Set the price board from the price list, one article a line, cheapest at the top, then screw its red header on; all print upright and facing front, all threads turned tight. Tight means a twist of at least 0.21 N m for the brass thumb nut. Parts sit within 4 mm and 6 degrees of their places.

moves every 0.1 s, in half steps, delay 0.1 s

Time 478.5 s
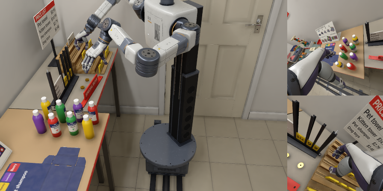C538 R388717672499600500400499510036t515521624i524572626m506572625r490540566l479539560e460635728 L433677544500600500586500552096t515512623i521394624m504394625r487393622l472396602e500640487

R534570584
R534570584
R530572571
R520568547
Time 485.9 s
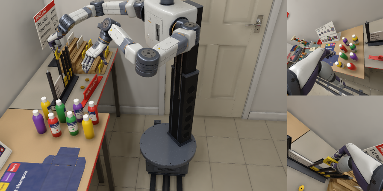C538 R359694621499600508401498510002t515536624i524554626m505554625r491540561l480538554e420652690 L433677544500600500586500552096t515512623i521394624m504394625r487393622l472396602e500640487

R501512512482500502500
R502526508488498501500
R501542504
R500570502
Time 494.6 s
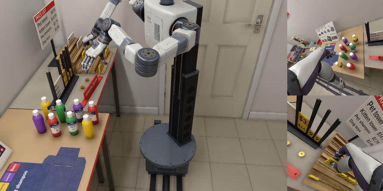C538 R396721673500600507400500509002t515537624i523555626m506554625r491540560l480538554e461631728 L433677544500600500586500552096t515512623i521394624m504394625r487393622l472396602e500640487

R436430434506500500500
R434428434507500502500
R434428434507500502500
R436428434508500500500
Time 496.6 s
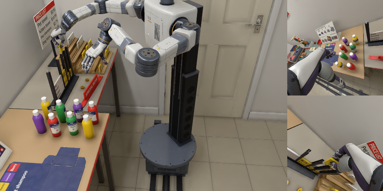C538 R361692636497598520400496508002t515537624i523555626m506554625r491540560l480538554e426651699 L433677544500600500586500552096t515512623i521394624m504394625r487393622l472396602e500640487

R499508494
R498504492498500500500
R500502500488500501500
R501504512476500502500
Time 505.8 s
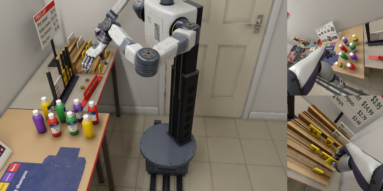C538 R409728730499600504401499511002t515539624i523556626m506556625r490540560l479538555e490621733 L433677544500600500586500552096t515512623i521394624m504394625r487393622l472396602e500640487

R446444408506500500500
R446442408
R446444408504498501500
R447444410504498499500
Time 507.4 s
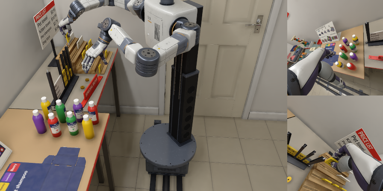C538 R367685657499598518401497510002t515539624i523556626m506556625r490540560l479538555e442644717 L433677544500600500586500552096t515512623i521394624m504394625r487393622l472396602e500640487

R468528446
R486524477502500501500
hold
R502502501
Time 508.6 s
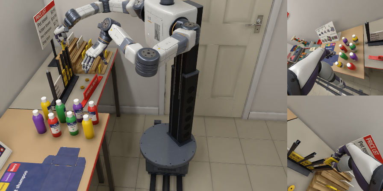C538 R362693648497598522401495509002t515539624i523556626m506556625r490540560l479538555e432652706 L433677544500600500586500552096t515512623i521394624m504394625r487393622l472396602e500640487

R499508496
R499504494498500500500
R500502500486500501500
R500504510474500502500
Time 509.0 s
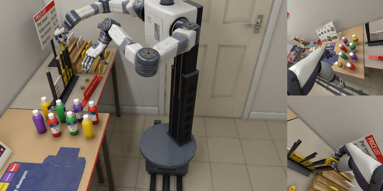C538 R362695647497598521401495510002t515539624i523556626m506556625r490540560l479538555e432653706 L433677544500600500586500552096t515512623i521394624m504394625r487393622l472396602e500640487

R502506518470500503500
R504512517474500502500
R502526510482500502500
R499542504
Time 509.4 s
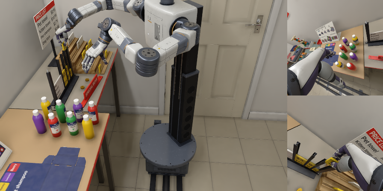C538 R362697650495600503401495511002t515539624i523556626m506556625r490540560l479538555e438649713 L433677544500600500586500552096t515512623i521394624m504394625r487393622l472396602e500640487

R498556500
R500558500
R502540500
R500518500
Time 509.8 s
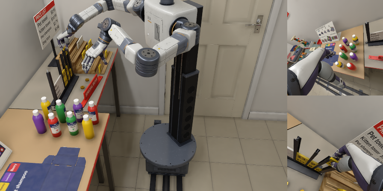C538 R362707650495600501401495511002t515539624i523556626m506556625r490540560l479538555e439650714 L433677544500600500586500552096t515512623i521394624m504394625r487393622l472396602e500640487

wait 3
Rt502511496i499494498m500494498
Rt499500500i500499500m500499500
Rt500498500i500502500m500502500
Rt500497500i500504500m500504500
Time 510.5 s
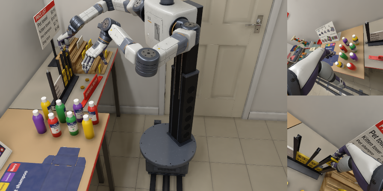C538 R362708650495600501401495511004t514537625i524556626m506556626r490540560l479538555e439650714 L433677544500600500586500552096t515512623i521394624m504394625r487393622l472396602e500640487

Rt500491500i500512500m500511500r500500502l500500501
Rt501484499i500515499m500515499l500500502
Rt501488499i500511499m500511499r500500502
Rt500494500r500500502l500500502
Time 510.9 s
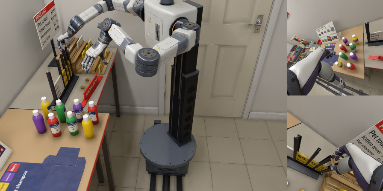C538 R362708650495600501401495511024t515528625i524567626m506567626r490540562l479538556e439650714 L433677544500600500586500552096t515512623i521394624m504394625r487393622l472396602e500640487

Ri500501500r500500502
Rr500500502
R500482500r500500502l500501501
R500452500r500500502
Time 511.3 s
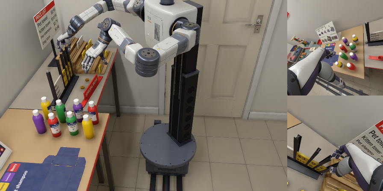C538 R362708650495600501401495511035t515522625i524572625m506572625r490540564l479538558e439650714 L433677544500600500586500552096t515512623i521394624m504394625r487393622l472396602e500640487

R500430515l500501501
R501428539r500501501l500500501
R503450571501500498500
R504482600
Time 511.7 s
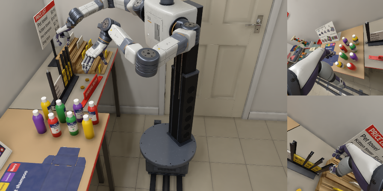C538 R362695654495600501401494511035t515522625i524572625m506572625r490540566l479539559e441646716 L433677543500600500586500552096t515512623i521394624m504394625r487393622l472396602e500640487

R504514614
R505530618500498498500
R504538616
R504538614500500498500
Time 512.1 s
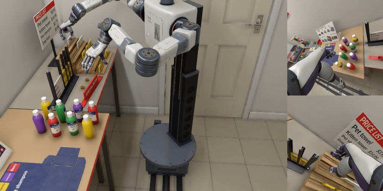C538 R363698677496600501401496510035t515522625i524572625m506572625r490540566l478539559e452636724 L433677544500600500586500552096t515512623i521394624m504394625r487393622l472396602e500640487

R504538614e537474515
R504538614500500498500e530480511
R504540614498500499500
R504542614500500498500
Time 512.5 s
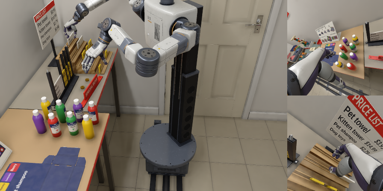C538 R364705699498600501401498510035t515522625i524572625m506572625r490540566l478539559e460629727 L433677544500600500586500552096t515512623i521394624m504394625r487393622l472396602e500640487

R504538614500500498500
R503538613
R504538614
R504540614500500498500
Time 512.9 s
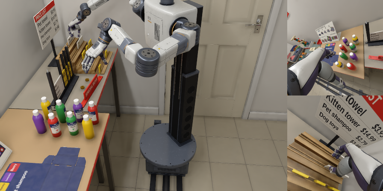C538 R365713722499600500400499510035t515522625i524572625m506572625r490540566l478539559e462627728 L433677544500600500586500552096t515512623i521394624m504394625r487393622l472396602e500640487

R503544596
R502552565
R501544535502500500500
R499524513
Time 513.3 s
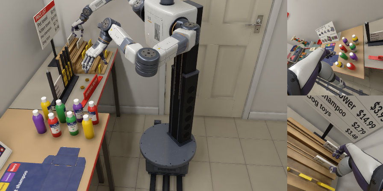C538 R365723739500600499400500510035t515522625i524572625m506572625r490540566l478539559e460632728 L433677544500600500586500552096t515512623i521394624m504394625r487393622l472396602e500640487

hold
hold
hold
R501512498t500506500i500495500m501496501
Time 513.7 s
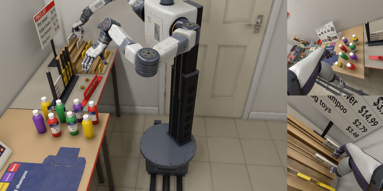C538 R365724739500600500400500510035t515522625i524572625m506572625r490540566l478539559e459634727 L433677544500600500586500552096t515512623i521394624m504394625r487393622l472396602e500640487

R501524498
R501532498t500506500i500495500m500495500
R500532500t500505500i500495500m500494500
R500528500t500505500i500495500m500494500
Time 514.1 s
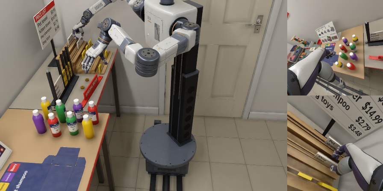C538 R366729739500600500401500510024t515528625i524567625m506568625r490540566l478539559e457635727 L433677544500600500586500552096t515512623i521394624m504394625r487393622l472396602e500640487

R500520500t500505500i500495500m500495500
R500510500t500505500i500495500m500494500
R500504500t500505500i500495500m500494500
Rt500505500i500495500m500494500
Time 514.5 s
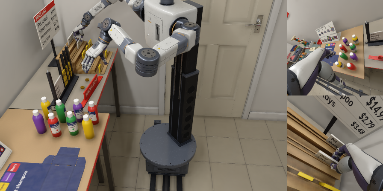C538 R366732739500600500400500510011t515534625i524560625m506560626r490540566l478539559e456637726 L433677544500600500586500552096t515512623i521394624m504394625r487393622l472396602e500640487

Rt500505500i500495500m500494500
Rt500501500i500495500m500499500
Rt500506498i500498499m500497498
Rt501515494i499495497m499493496r500500498l500501498
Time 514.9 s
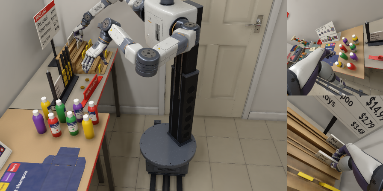C538 R366732739500600500400500510005t515536625i524556626m507556626r490540566l478539559e456637726 L433677544500600500586500552096t515512623i521394624m504394625r487393622l472396602e500640487

Rt503523491i498491496m499490495r500500497l501500497
Rt503524490i497489496m499488494l501501497
Rr500500497l501501497
Rr500500497
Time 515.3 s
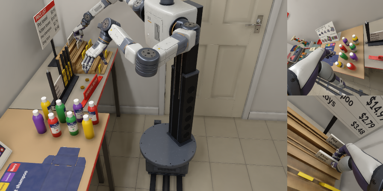C538 R366733739500600500400500510003t515538624i523556625m507556625r491540563l479539556e456637726 L433677544500600500586500552096t515512623i521394624m504394625r487393622l472396602e500640487

Rl501498499
hold
hold
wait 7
R500468500
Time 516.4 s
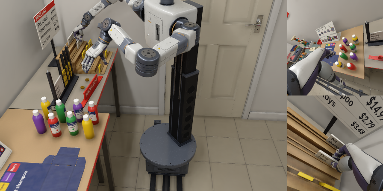C538 R366732739500600500400500510003t515538624i523556625m507556625r491540561l480538555e456637726 L433677544500600500586500552096t515512623i521394624m504394625r487393622l472396602e500640487

R500436494
R499414471
R498412443
R494418417502500501500
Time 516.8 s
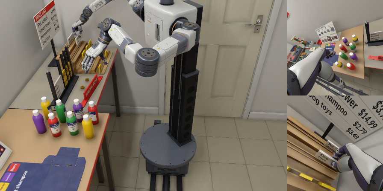C538 R366721736500600500401500510003t515538624i523556625m507556625r491540561l480538555e459632727 L433677544500600500586500552096t515512623i521394624m504394625r487393622l472396602e500640487

R492428403e515470502
R492438395
R492438395500500500500
R493442397502500500500
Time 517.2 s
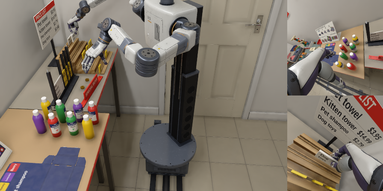C538 R364706717499600502401499510002t515538624i523556625m507556625r491540561l480538555e463625728 L433677544500600500586500552096t515512623i521394624m504394625r487393622l472396602e500640487

R493440397
R492440395
R492440395500500500500
R493440397502500500500
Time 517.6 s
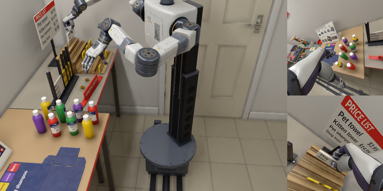C538 R363694696499600503401499510002t515538624i523556625m507556625r491540561l480538555e461626727 L433677544500600500586500552096t515512623i521394624m504394625r487393622l472396602e500640487

R494444394
R493462390502500501500
R493484382
R492498378502500500500
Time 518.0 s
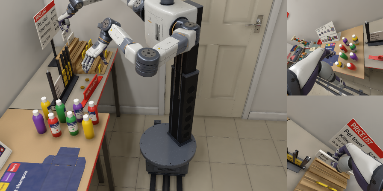C538 R362685675499600504401498510002t515538624i523556626m507556625r491540561l480538555e453634724 L433677544500600500586500552096t515512623i521394624m504394625r487393622l472396602e500640487

R490500379502500500500
R490500379
R493500380502500501500e424562418
R494500378e425552407
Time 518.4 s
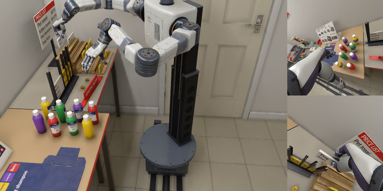C538 R360685651499600505401498511002t515538624i523556626m507556625r491540561l480538555e438649713 L433677544500600500586500552096t515512623i521394624m504394625r487393622l472396602e500640487

R492498378504500501500e430544402
R492500378e437538396
R492500378e445528396
R492500378502498500500
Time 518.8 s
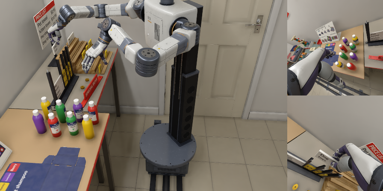C538 R358684627498600507401497511002t515538624i523556626m507556625r491540561l480538555e424658694 L433677544500600500586500552096t515512623i521394624m504394625r487393622l472396602e500640487

R493498380
R493498380502500501500
R495502388
R497520420502500501500
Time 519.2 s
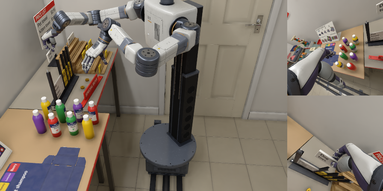C538 R357684603498600509401497510002t515538624i523556626m507556625r491540561l480538555e416662672 L433677544500600500586500552096t515512623i521394624m504394625r487393622l472396602e500640487

R497536462
R498532492
hold
R500502502
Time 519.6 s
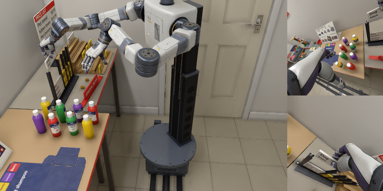C538 R356689596498599510401497510002t515538624i523556626m507556625r491540561l480538555e414664662 L433677544500600500586500552096t515512623i521394624m504394625r487393622l472396602e500640487

hold
hold
hold
Re499494504
